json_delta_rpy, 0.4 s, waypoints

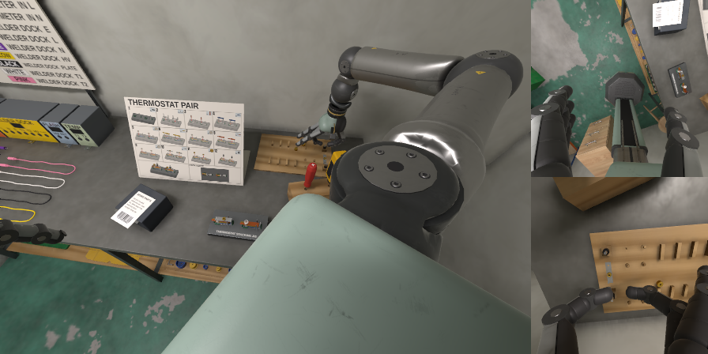R 290 -676 101, 3 2 -100, 87 50 4, 16, tips 0 -18 129, 23 103 129, 0 16 130, -23 102 130. L 397 102 403, 0 0 -100, 0 -100 0, 126, tips 0 76 145, 23 -74 147, 0 -74 147, -23 -74 147. Base. Head -52 52. Camera 98 -62 679, 38 -48 -79, -79 -62 0

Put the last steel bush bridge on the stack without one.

{"right": {"position": {"x": -11.9, "y": -23.7, "z": -64.4}, "rotation": {"roll": -0.4, "pitch": -0.2, "yaw": 0.2}, "thumb": {"thumb_x": 0.0, "thumb_y": -0.4, "thumb_z": 0.4}, "index": {"index_x": 0.0, "index_y": 0.1, "index_z": -0.1}, "middle": {"middle_x": 0.0, "middle_y": 0.3, "middle_z": 0.1}, "ring": {"ring_x": 0.0, "ring_y": 1.2, "ring_z": -1.3}}, "left": {"position": {"x": 0.9, "y": 0.1, "z": -0.8}}, "base": {"forward": 0.2, "left": 0.2, "turn_left": 0.0}}
